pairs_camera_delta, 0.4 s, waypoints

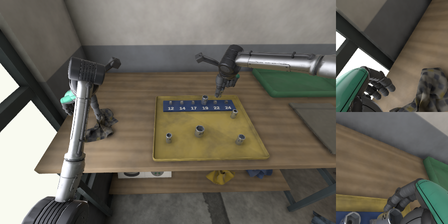R 221 -88 662, -1 71 70, 47 -62 63, 22, tips 15 26 124, 24 63 125, 5 63 126, -10 41 57, -21 41 51. L -270 1 530, -1 71 70, 87 35 -35, 60, tips 15 -9 124, 21 -84 126, 4 -85 125, -12 -85 122, -28 -87 109. Base. Head -1 39. Camera 487, 0 -71 -70

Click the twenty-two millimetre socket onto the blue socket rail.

R: position x=+0 y=-3 z=+6 rotation rx=+0.5 ry=+0.1 rz=+0.0 grip=-15 thumb thumb_x=+2 thumb_y=+27 thumb_z=-9 index index_x=-2 index_y=-12 index_z=-4 middle middle_x=+0 middle_y=-13 middle_z=-5 ring ring_x=-1 ring_y=+0 ring_z=+0 little little_x=+0 little_y=+0 little_z=+0 | L: position x=+0 y=+0 z=-1 rotation rx=-0.2 ry=+0.0 rz=-0.5 thumb thumb_x=+0 thumb_y=+0 thumb_z=+0 index index_x=+0 index_y=+0 index_z=+0 middle middle_x=-1 middle_y=+1 middle_z=+0 ring ring_x=+0 ring_y=+0 ring_z=+0 little little_x=+0 little_y=+0 little_z=+0 | base forward=+0 left=+0 turn_left=+0.0 | head pan=+0.0 tilt=-0.2
